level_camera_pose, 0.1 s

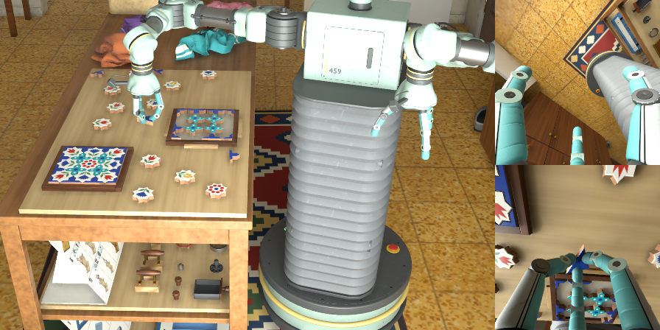R -294 945 1728, -1 100 0, 44 1 90, 13, tips 0 -11 147, 14 9 146, -15 9 146. L 397 794 1369, 0 100 0, -96 0 27, 142, tips 0 82 147, 71 -41 147, -71 -41 147. Base. Camera 1018, 1 54 84, 100 -1 0
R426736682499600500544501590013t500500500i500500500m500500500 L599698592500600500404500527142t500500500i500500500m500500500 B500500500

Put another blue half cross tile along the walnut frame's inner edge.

R447737676500600500520500598000t500508496i490493494m510494495
